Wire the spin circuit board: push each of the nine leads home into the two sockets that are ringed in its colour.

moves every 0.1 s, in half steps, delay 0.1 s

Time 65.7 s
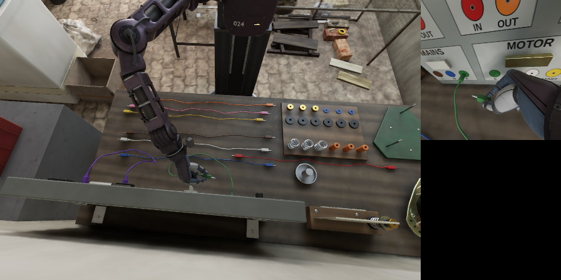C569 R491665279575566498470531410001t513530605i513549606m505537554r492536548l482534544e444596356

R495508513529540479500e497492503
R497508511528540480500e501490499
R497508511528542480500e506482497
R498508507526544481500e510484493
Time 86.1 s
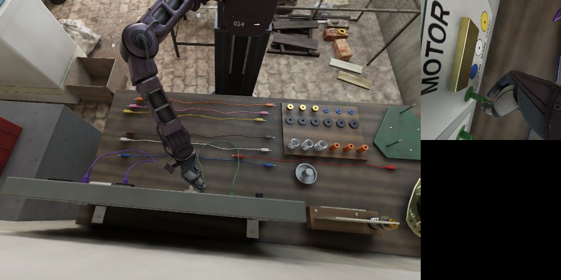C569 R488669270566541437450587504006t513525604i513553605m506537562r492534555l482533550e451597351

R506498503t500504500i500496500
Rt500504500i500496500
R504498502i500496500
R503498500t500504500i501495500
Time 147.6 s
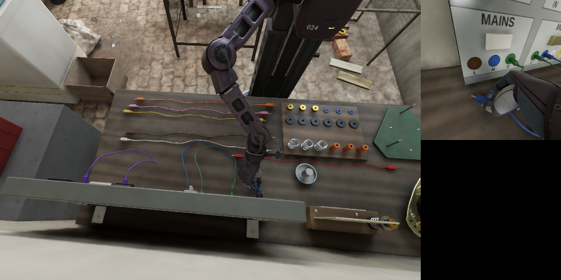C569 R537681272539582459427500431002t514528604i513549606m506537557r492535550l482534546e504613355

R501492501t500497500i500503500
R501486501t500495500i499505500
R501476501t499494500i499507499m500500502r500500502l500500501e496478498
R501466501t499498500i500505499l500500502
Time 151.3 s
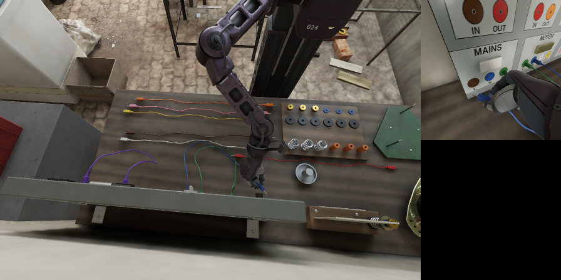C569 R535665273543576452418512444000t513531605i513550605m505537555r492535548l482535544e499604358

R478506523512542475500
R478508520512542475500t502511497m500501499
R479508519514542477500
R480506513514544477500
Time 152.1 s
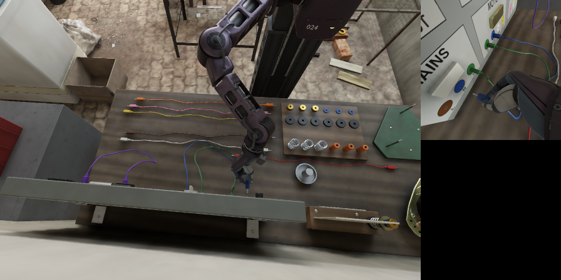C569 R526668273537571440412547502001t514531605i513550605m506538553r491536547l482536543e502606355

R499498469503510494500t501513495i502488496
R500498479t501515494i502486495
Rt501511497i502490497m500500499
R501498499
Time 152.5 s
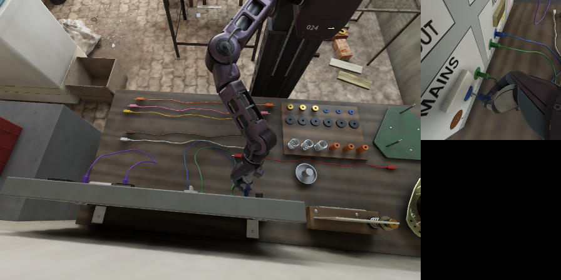C569 R526668267536571440413550507000t514531604i513550606m506538553r492536547l482536543e506607352

Rt501510497
hold
hold
R503498500496498501500
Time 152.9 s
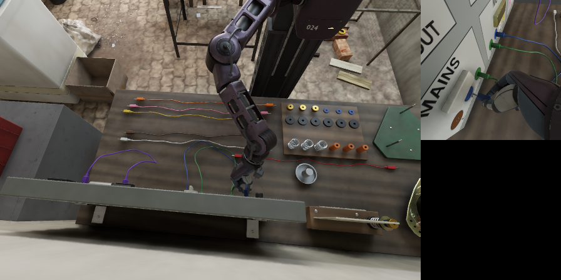C569 R526668267536571440413550507000t514531605i514551606m506538552r492536547l482536543e506607352

R503496497493496501500
R502496496494496500500
R502498496
R502498496
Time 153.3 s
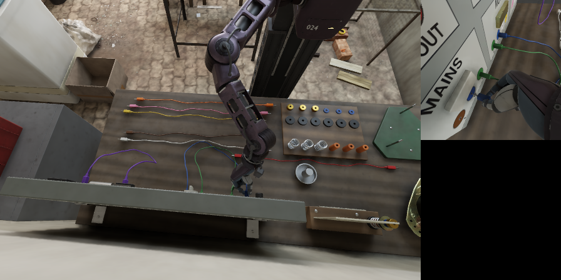C569 R526667266537569438413550503000t514531605i514551606m506538552r492536547l482536543e506607352

R503498494
R503498492
R503498489
R503496486
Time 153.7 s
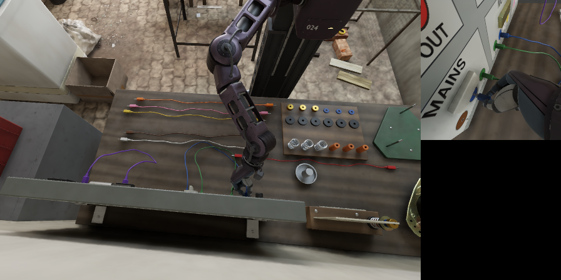C569 R526667264537569438413550503000t513532605i514551606m506538552r492536547l482536543e507607351

R503498486t503512495i502487495
Rt502510496i501489496
R503498497t503512496i502487496
Rt503514495i502485495
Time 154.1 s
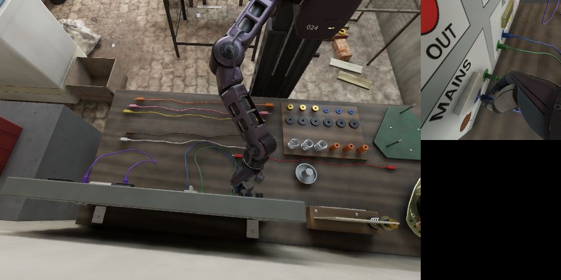C569 R526667263537569438413550503000t513531604i513551606m506538552r492536547l482536543e509608350

Rt503516494i503483494
Rt503517493i503480492
Rt503519492i504479491
Rt503520491i503478490
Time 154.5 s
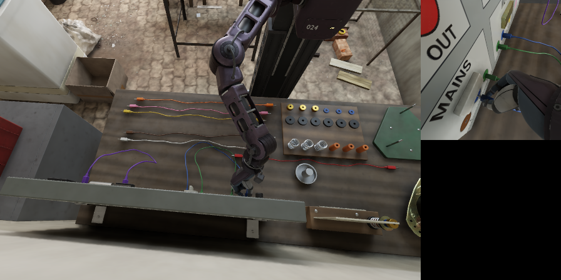C569 R526667263537569438413550503000t513532604i516551606m506538552r492536547l482536543e509608350

Ri501477490
R504498499t504520491i504478490
hold
hold
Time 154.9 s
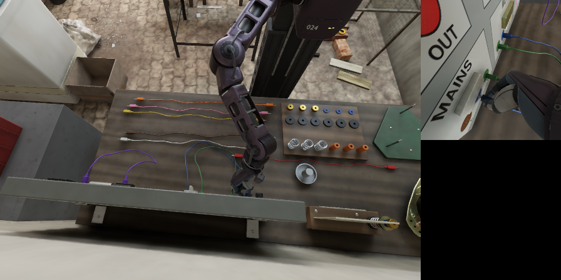C569 R526667263537569438413550503000t513532604i513551606m506538552r492536547l482536543e509608350

hold
hold
hold
hold
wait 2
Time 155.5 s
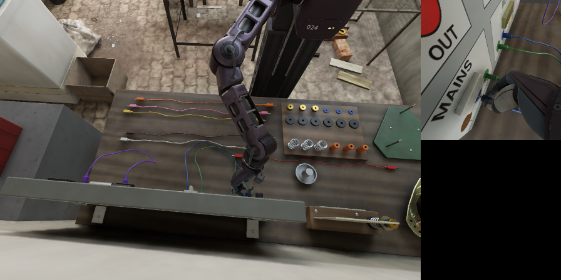C569 R526667263537569438413550503000t514532604i513550606m506538552r492536547l482536543e509608350

hold
hold
hold
hold
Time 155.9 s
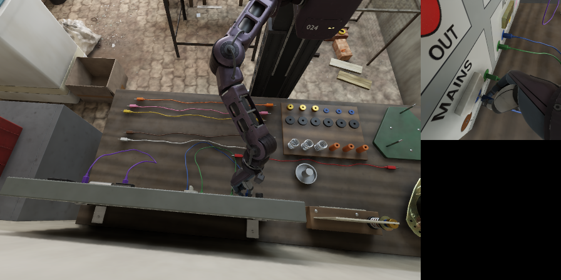C569 R526667263537569438413550503000t514532604i513550606m506538552r492536547l482536543e509608350

hold
hold
hold
hold
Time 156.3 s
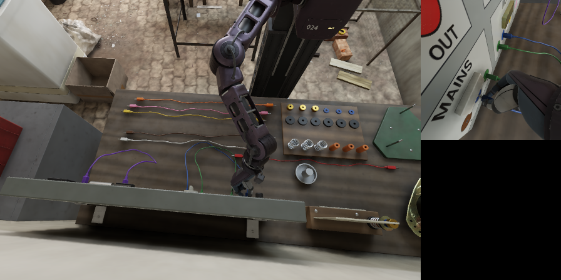C569 R526667262537569438413550503000t514532604i513550606m506538552r492536547l482536543e509608350

R502498496
R500498492t503522490i505475488
Rt503523489
Ri505474487
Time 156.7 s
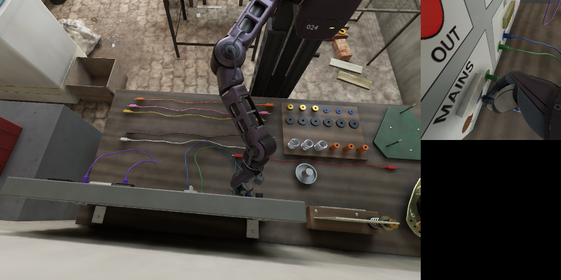C569 R526667261537569438413550503000t514532604i513550606m506538552r492536547l482536543e510608350

Rt503520492i505477490
Rt503522490i505475488
Rt503518493i504480492
R501500501t501506498i501493498
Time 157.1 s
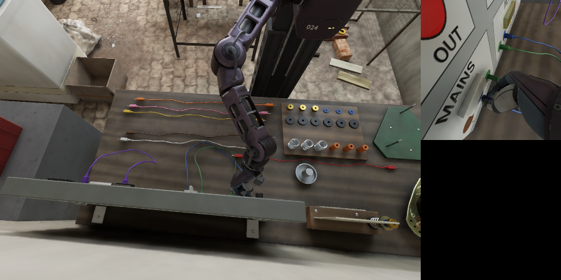C569 R526667261537569438413550503000t514532604i513550606m506538552r492536547l482536543e510608349

R500502506t500499500i500501500
R501502510t500497500i500503500
R502502517503502500500t500497500i500504500
R504502529506504500500
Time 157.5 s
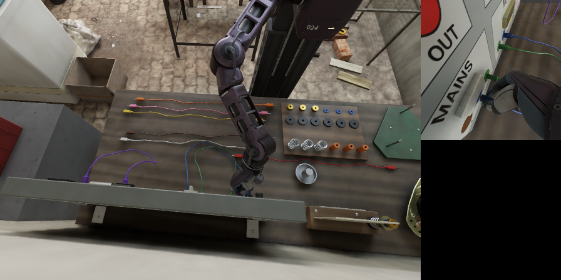C569 R526668263537570439413550504004t514529605i513553606m506538552r492536547l482536543e509608350

R504502534504504499500i500501500
R503502524t500498500m500499502r500500501l500500501
R502500511t499498500i500499500m500499505r500497503l500498504
Rm500500505r500498505l500499503
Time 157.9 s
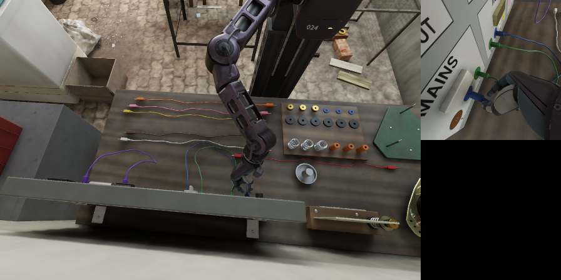C569 R526668268536571439414550506006t514527605i513554606m506537554r492535548l481535544e506608352

Rm500500504r500499503l501498504
R503498500t499505500i500493500m500500506r500500506l501499504
R503500500l501499504
R504500499t500505500i501492499
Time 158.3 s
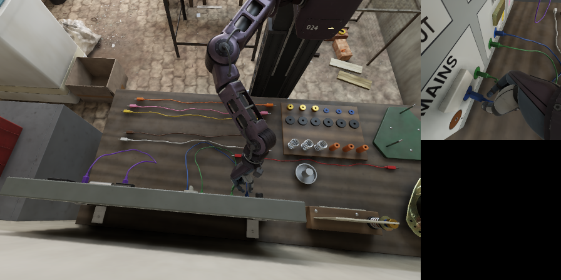C569 R526668268536571439414550506001t513529605i513550606m506537561r492534554l482533549e506608352

Rt500505500i501492499
Rt500505500
Rt501504499
R501498499t501510496i502489496m500500498r500500498l500500498e503492497
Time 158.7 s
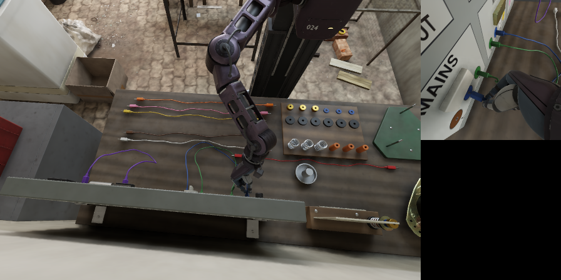C569 R526668267536571439414550507000t512531605i513546606m506537562r492534556l482533550e506608352

R502498493t501511496i502488496m500500497
R502496490r500500497
R502494485m500500497l501500498
R502494479m500500497r500500498
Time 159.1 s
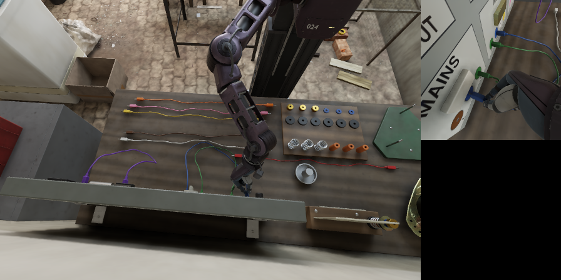C569 R526668266536571440414550507000t509532604i514546606m506537559r492534553l482533548e508607351

R502496479
R502494482m500500497r500500498l500500498
R502498482
R505502482
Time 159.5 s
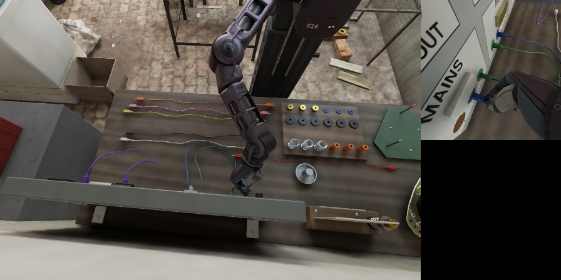C569 R525668265536571440414550507000t508532604i513546606m506537555r492534551l482533546e509607350

R508502482r500501498l500501498
R509500481
R509500483500500500500
hold
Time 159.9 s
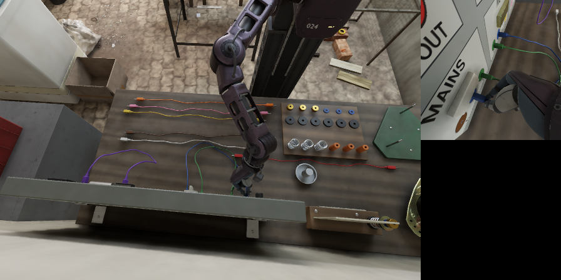C569 R526668265536571440414550507000t509532604i513546606m506537555r492534549l482534544e510607350

Rm500501499r500501499l500501500
hold
R508502488
R506502495
R503502503
R503502506
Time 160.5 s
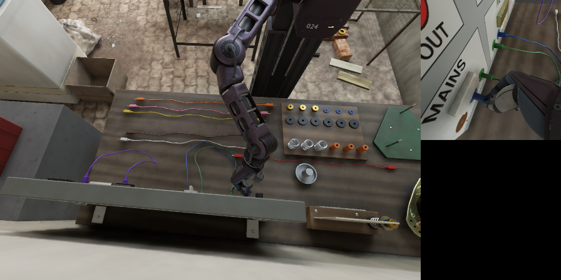C569 R526668265536571440414550508000t510532604i514546606m506538554r492535548l482535544e508607350

R504500507i502489496
R504500507t502506498i501494498m500499502r500500501l500499501
R504496507t502498499i500503499m500500505l501498504
R498488513t501492500i499509500r500500504l500499503
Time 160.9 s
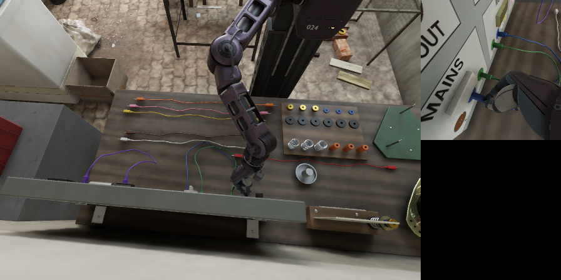C569 R526668266536571440414550507000t512531605i514545606m506537555r492535549l482534545e507607351

R498480521t501491500i499510499m500500505r500499504l500499504
R517470533497494503500m500500502l500500503
R542464543496488504500t500497500m500500502l501499502
R573472541496484504500r500500502e490480507
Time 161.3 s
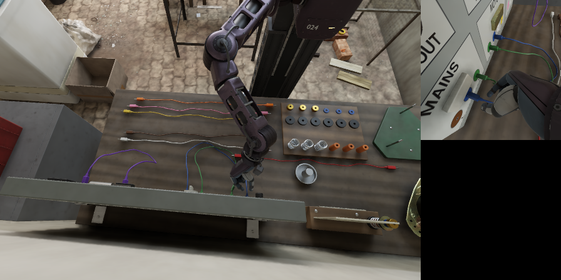C569 R528663271537571440413549504010t513523605i513555605m506537560r492534553l482533549e502604355

R596484534496480504500l500500501e510488491
R609494527495476507500m500499501e523498481
R608500523494474508500r500500501e532502476
R607504522491470508500e535506476
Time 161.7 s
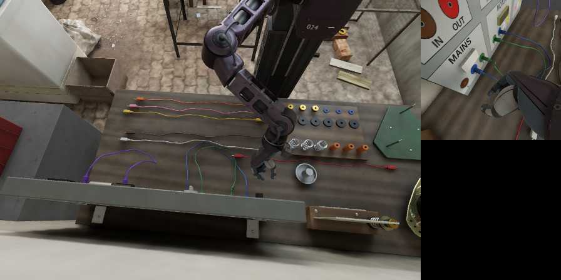C569 R548660278543570443412545489011t513523605i513556605m506537561r492534554l482533550e507603351

R607504519490466509500m499500501r500499501e538504473
R607504519490462509500e539504475
R607502519488458511500e541504476
R607502519488454511500e546508477
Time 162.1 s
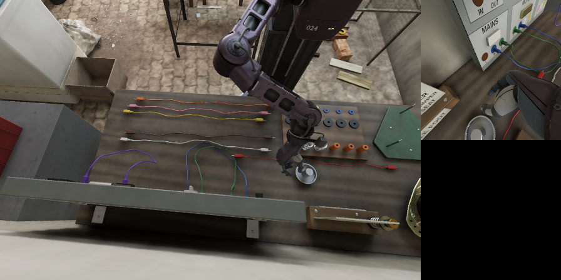C569 R571661282552569451415537462011t513523605i513556605m505537562r492534555l482533550e516603346

R607504519488452514500e545526481
R608502518487450512500e546526482
R608504518487450512500e544534486
R607504519487452512500
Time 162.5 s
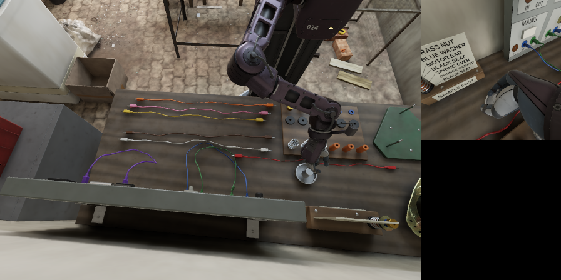C569 R594662286561571465431525431011t513523605i513556605m505537563r492534555l482533550e525609342

R610504519487454512500
R610502519488456511500
R610502519488458511500e566518489
R608504518490462509500e573514490
